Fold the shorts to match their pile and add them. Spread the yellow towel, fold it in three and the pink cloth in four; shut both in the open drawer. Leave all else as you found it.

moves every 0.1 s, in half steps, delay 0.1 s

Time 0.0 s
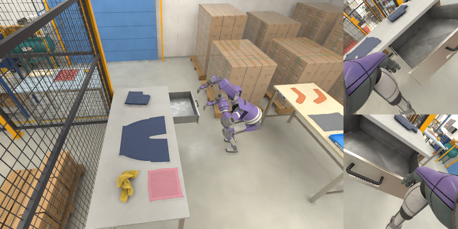C543 R609860753500600500400500509096t515488623i521606624m504606625r487607622e672844807 L614845651500600500600500491096t515512623i521394624m504394625r487393622e653830582

hold
R500496500 L500496500
R502488500e496500496 L502488500e494500504
R502478500e496496494 L502478500e492494506
R500470500e498484494 L502470500e496484506
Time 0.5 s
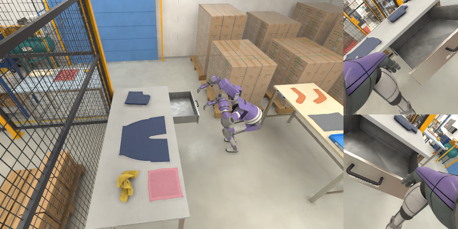C543 R609858753500600500400500509096t515488623i521606624m504606625r487607622e672844807 L615843651500600500600500491096t515512623i521394624m504394625r487393622e652830582

R502464500e498476494 L502464500e496476506
R502454500500500502500e496474490 L500454500e494474510
R500450500e498470490 L500452500500500502500e498468510
R500454500e500464490 L500454500e502466506
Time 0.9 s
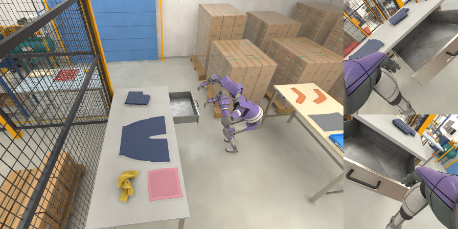C543 R609849753499600500400499509096t515488623i521606624m504606625r487607622e671840805 L615833651500600500600500491096t515512623i521394624m504394625r487393622e651825584

R500460500e504464492 L502460500e504466504
R500458500e504462492 L500458500e504464504
R500456500e504460492 L500456500e506462504
R500458500e504460494 L500458500e506462504
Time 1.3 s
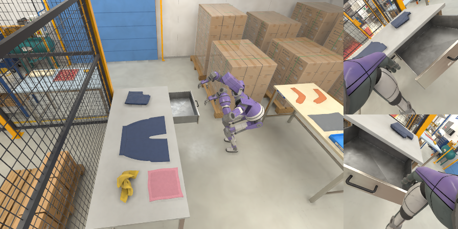C543 R609839753499600500400499509096t515488623i521606624m504606625r487607622e672832803 L615824651499600500600501491096t515512623i521394624m504394625r487393622e651817585

R500466500e504466494 L500466500e506468502
R500464500e502468494 L500464500e504468504
R500464500e502468494 L500464500e504470504
R500464500e502470494 L500464500e502470504
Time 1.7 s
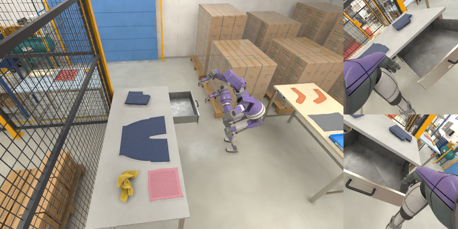C543 R609831753499600500400499509096t515488623i521606624m504606625r487607622e673824802 L615815651499600500600501491096t515512623i521394624m504394625r487393622e652809586

R500466500e502468494 L498464500e504468504
R498466500e502470494 L498468500e504470504
R498464500e500468492 L500464500e502470504
R500462500e502466494 L500462500e502468504
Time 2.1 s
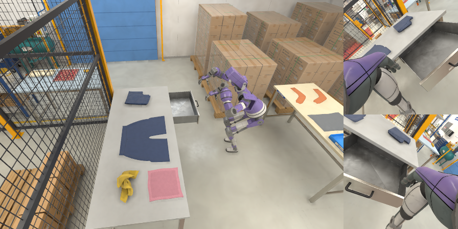C543 R609824753499600500400499509096t515488623i521606624m504606625r487607622e673817801 L615808651499600500600501491096t515512623i521394624m504394625r487393622e653803587

R500464500e502466494 L500464500e502468504
R500464500e500468494 L500464500e502468504
R500464500e500468494 L498462500e502470506
R500464500e500470494 L498464500e500470506
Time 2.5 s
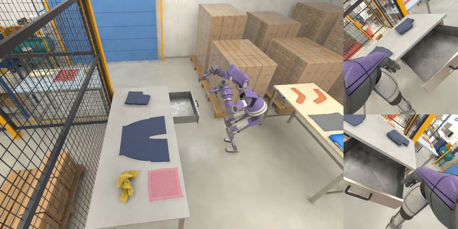C543 R609815753499600500400499509096t515488623i521606624m504606625r487607622e673810799 L615800651499600500600501491096t515512623i521394624m504394625r487393622e654796588

R498462500e498468492 L500464500e500468506
R498462500e498468492 L500462500e500468506
R500464500e500468494 L500462500e500468506
R500462500e498468492 L500462500e500468506
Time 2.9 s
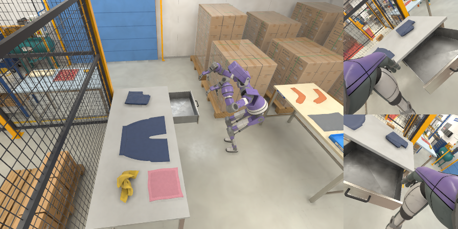C543 R609807753499600500400499509096t515488623i521606624m504606625r487607622e673803798 L615791651499600500600501491096t515512623i521394624m504394625r487393622e654789589

R500462500e498470492 L500462500e500470508
R500466500e498472492 L498466500e498472506
R500474500500500498500e500476494 L498474500e500478506
R500484500e500486494 L500484500500500498500e498486506
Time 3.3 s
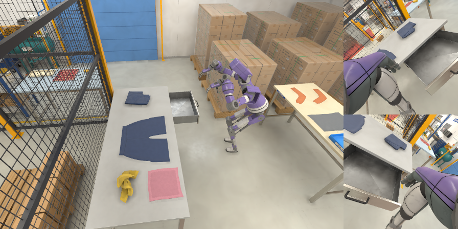C543 R609799753499600500400499509096t515488623i521606624m504606625r487607622e673797796 L614784651499600500600501491096t515512623i521394624m504394625r487393622e653782591

Re498496494 L500492502e496496506
Le496502506
L500498500
hold
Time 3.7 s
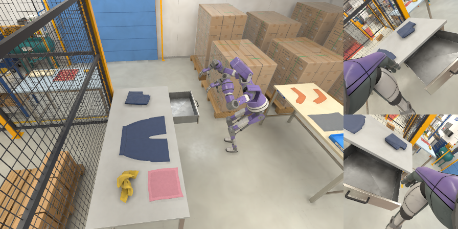C543 R609798753500600500400500509096t515488623i521606624m504606625r487607622e673795795 L614782651500600500600500491096t515512623i521394624m504394625r487393622e653781592

R500498500
hold
E496489
E487466
E478442
E474433
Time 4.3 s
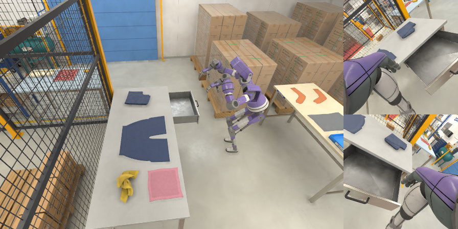C543 R609798753500600500400500509096t515488623i521606624m504606625r487607622e673795795 L614782651500600500600500491096t515512623i521394624m504394625r487393622e653781592

E480448
hold
hold
hold
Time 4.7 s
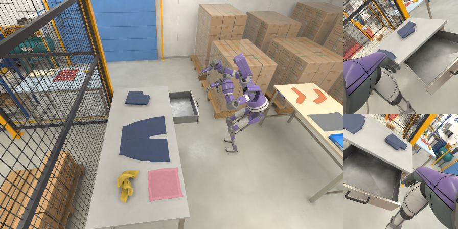C543 R609798753500600500400500509096t515488623i521606624m504606625r487607622e673795795 L614782651500600500600500491096t515512623i521394624m504394625r487393622e653781592

hold
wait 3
E512500
E539500
E572500
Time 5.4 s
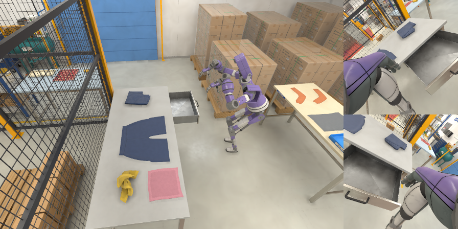C543 R609798753500600500400500509096t515488623i521606624m504606625r487607622e673795795 L614782651500600500600500491096t515512623i521394624m504394625r487393622e653781592

E598500
E607500
E597500
E568500
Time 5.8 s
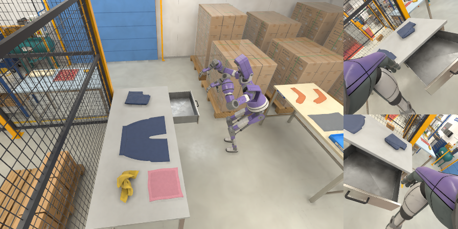C543 R609798753500600500400500509096t515488623i521606624m504606625r487607622e673795795 L614782651500600500600500491096t515512623i521394624m504394625r487393622e653781592

hold
hold
hold
hold
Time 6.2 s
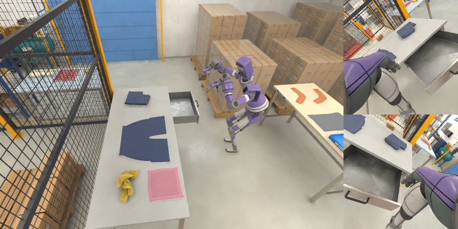C543 R609798753500600500400500509096t515488623i521606624m504606625r487607622e673795795 L614782651500600500600500491096t515512623i521394624m504394625r487393622e653781592

hold
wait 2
E488512
E461538
E428571
